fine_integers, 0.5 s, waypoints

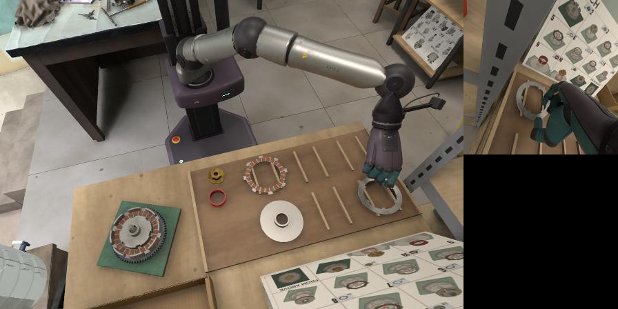R 692 352 51, 0 0 -100, 94 -33 0, 15, tips 17 26 107, 17 69 108, 7 44 74, -10 40 66, -22 39 59. Camera 911 -68 689, -53 11 -84, 29 95 -6
69170,35185,5145,25611,18143,-44,1547,1710,2558,10704,1729,6855,10798,663,4355,7437,-959,3986,6576,-2162,3919,5941

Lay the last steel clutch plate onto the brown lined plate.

69474,35949,885,25615,18202,46,1545,1708,2539,10704,1732,6897,10796,663,4356,7448,-965,3985,6498,-2152,3927,5940
